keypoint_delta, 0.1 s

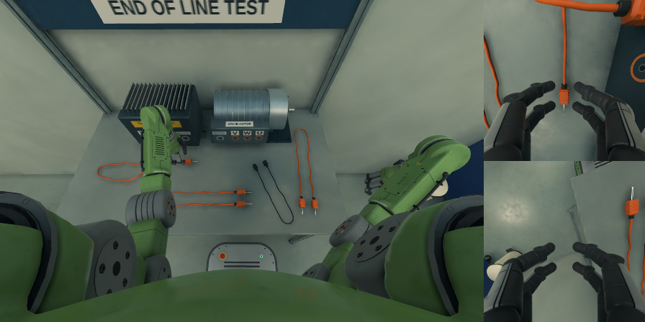R 492 644 239, 0 100 0, -95 0 30, 26, tips 18 -21 146, 18 21 146, -18 21 146, -18 -21 146. L -277 714 420, 3 100 1, -1 -1 100, 28, tips 18 22 146, 18 -22 147, -18 -22 147, -18 22 146. Base. Head 0 61. Camera 771, 0 87 49, 100 0 0

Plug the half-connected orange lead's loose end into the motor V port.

R500500500t500500500i500501500m500501500r500499500 L500516500500500506500500497t500500500i500500500m500500500r500500500 E500500
